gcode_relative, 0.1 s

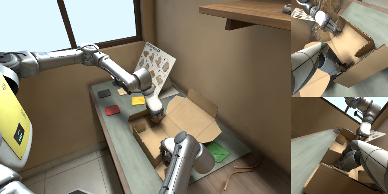R 594 -155 35, -12 27 -96, -2 96 28, 0, tips 18 47 133, 18 59 135, 7 48 67, -11 47 60. L 658 55 76, 19 22 -96, -9 97 21, 0, tips 17 -41 135, 17 -59 136, 7 -47 80, -11 -43 72. Base. Camera 362 -557 690, 31 76 -58, 91 -42 -6

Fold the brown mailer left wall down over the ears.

T2 G91 G1 X-5.2 Y-0.9 Z-3.8
T2 M100 (thumb) 2.0 -13.3 -5.7
T2 M100 (index) 3.1 12.6 -6.7
T2 M100 (middle) -0.7 -0.1 -2.7
T2 M100 (ring) -0.5 0.0 -2.7
